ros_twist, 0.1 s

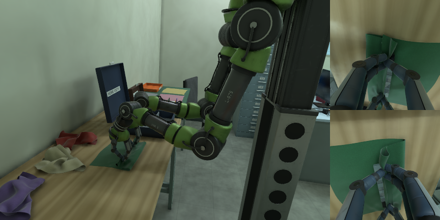R 530 -81 852, -15 3 -99, -99 -1 15, 0, tips 0 -8 145, 12 4 146, -12 3 147. L 530 64 852, -14 -4 -99, 99 1 -14, 0, tips 0 6 145, 12 -4 146, -12 -4 147. Base. Camera 219 847 1356, 15 -94 -31, -98 -18 5

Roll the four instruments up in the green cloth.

right_twist: {linear: {x: 0.000, y: 0.000, z: 0.000}, angular: {x: 0.00, y: 0.00, z: 0.00}}
right_gripper: {position: 0.001}
right_thumb: {thumb_x: 0.000, thumb_y: -0.170, thumb_z: 0.060}
right_index: {index_x: 0.000, index_y: 0.160, index_z: 0.040}
right_middle: {middle_x: 0.000, middle_y: 0.180, middle_z: 0.040}
left_twist: {linear: {x: 0.000, y: 0.000, z: 0.000}, angular: {x: 0.00, y: 0.00, z: 0.00}}
left_gripper: {position: 0.000}
left_thumb: {thumb_x: 0.000, thumb_y: 0.170, thumb_z: 0.060}
left_index: {index_x: 0.000, index_y: -0.160, index_z: 0.040}
left_middle: {middle_x: 0.000, middle_y: -0.170, middle_z: 0.040}
cmd_vel: {linear: {x: 0.000, y: 0.000}, angular: {z: 0.00}}
